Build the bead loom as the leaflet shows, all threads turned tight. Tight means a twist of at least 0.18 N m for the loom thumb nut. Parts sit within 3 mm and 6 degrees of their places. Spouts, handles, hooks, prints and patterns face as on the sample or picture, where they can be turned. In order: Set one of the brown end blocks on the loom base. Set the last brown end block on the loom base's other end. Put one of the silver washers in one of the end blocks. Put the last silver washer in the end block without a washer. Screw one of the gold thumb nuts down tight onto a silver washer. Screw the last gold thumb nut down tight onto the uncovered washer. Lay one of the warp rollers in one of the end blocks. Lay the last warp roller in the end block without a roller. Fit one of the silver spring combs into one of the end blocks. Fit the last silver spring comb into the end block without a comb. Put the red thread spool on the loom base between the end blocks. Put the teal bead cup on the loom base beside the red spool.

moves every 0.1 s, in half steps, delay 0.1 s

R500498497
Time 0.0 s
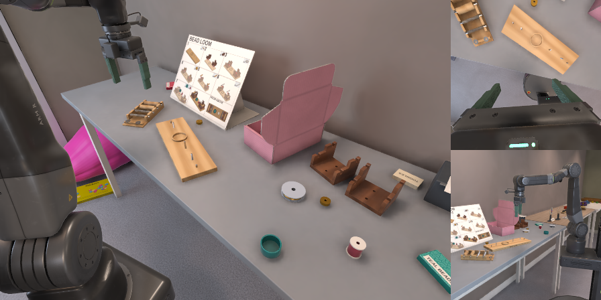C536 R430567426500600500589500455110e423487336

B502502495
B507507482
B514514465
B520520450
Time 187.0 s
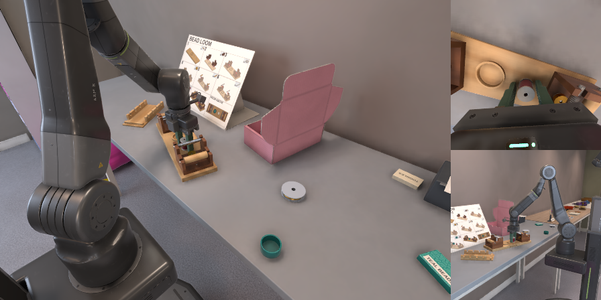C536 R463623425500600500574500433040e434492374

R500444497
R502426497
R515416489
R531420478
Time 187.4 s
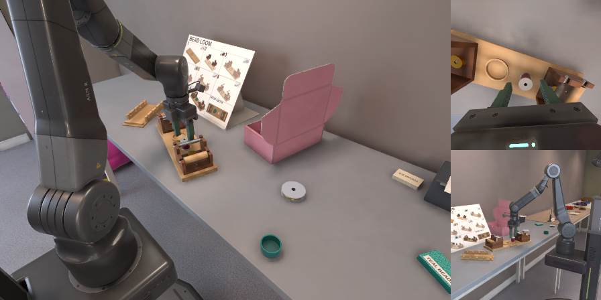C536 R463612425500600500574500433059e432489366

R553442464
R572468451
R584490437
R588506425
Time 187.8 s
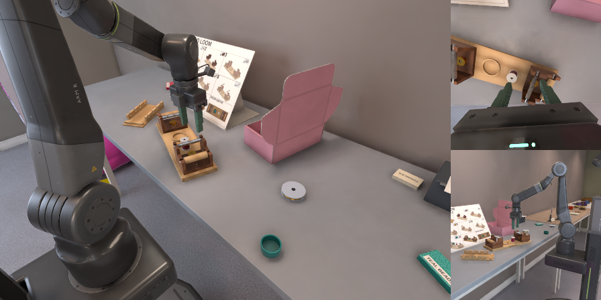C536 R474599418500600501574500433059e433486355

R586512414
R581514408
R574514403
R571514401
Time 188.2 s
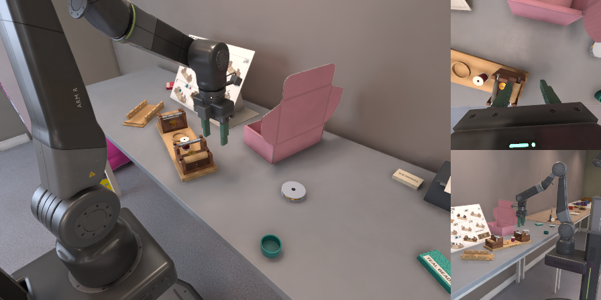C536 R492601400499600501574501433059e438486351

R566514397498498499500
R563514395
R559514392
R555514392
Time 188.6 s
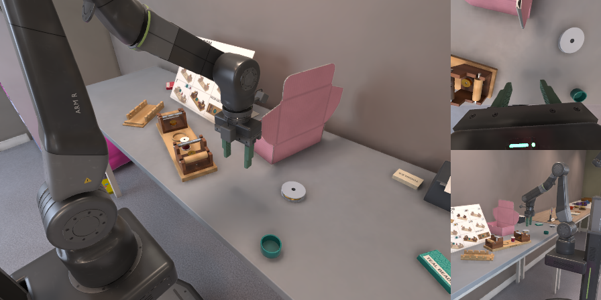C536 R507604378499600501575501434059e443486347

R549514390
R543514388
R532516386
R521520387
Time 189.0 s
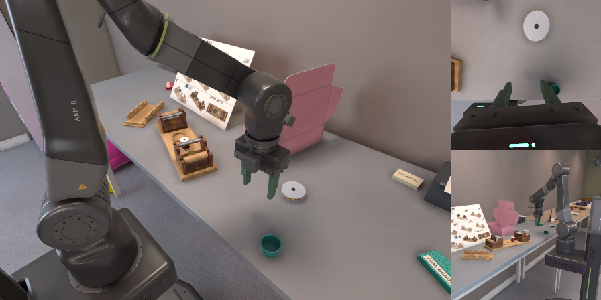C536 R518607354499600501575501434059e450487343

R513530406
R509538433
R505540462
R502536484
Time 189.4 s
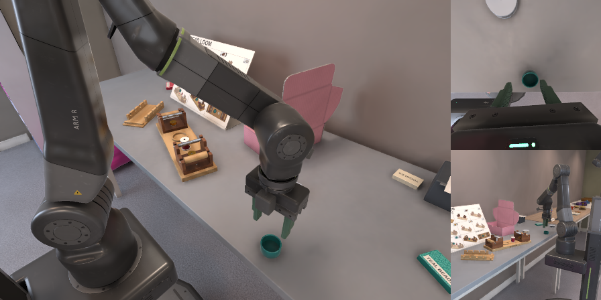C536 R522614332500600501575501434059e459489338

R499522494
hold
hold
hold
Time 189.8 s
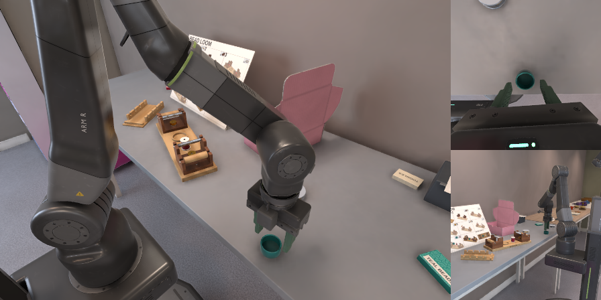C536 R522618331500600500575500434059e462490339

hold
hold
R498498503
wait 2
R497500500
hold
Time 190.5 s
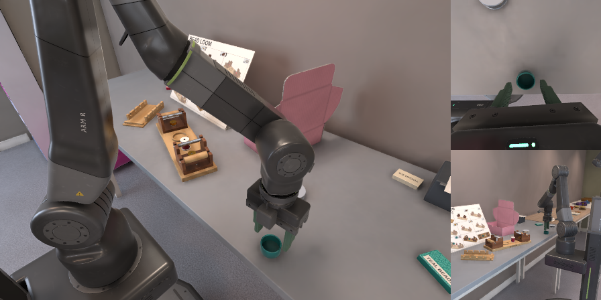C536 R522618331500600500575500434059e461490339

R497502500
R497516500
R497530500
R499534502
R499530502
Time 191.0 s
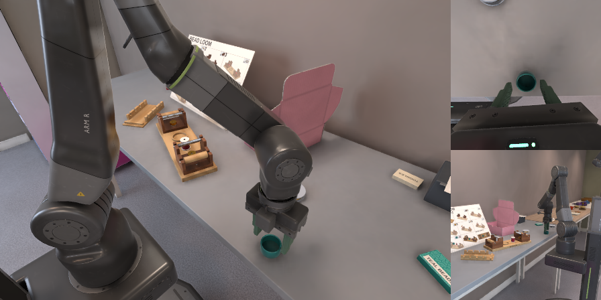C536 R522622331500600500575500434059e464491339

R498518499
R498506499
hold
hold
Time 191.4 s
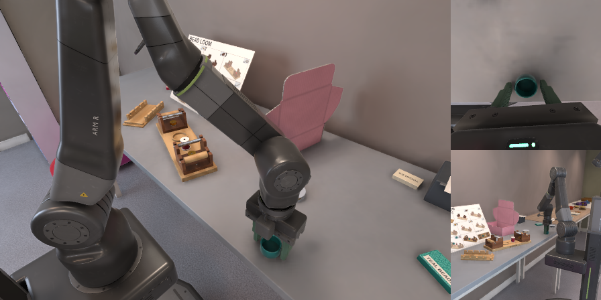C536 R522626331500600500575500434059e468493340

R499498502500500500484
hold
hold
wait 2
R497500500500500500497
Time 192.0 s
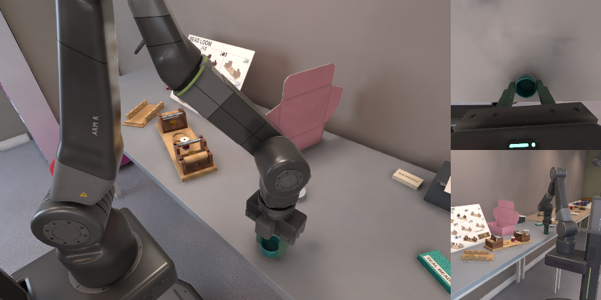C536 R522626331500600500575500434045e468493340

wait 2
R500482500
R499462502
R491446513
R479440529
R464444558500498500500
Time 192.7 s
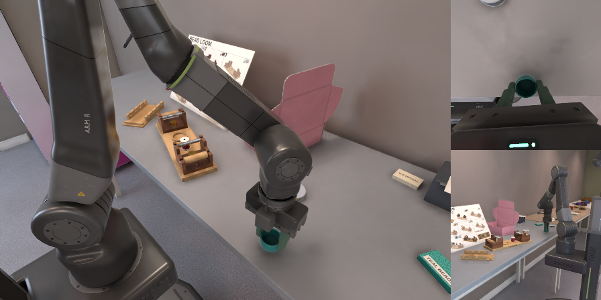C536 R521619333500600500575500434045e461490339

R449450582
R440460595500498500500
R436468600
R437474602500498500500
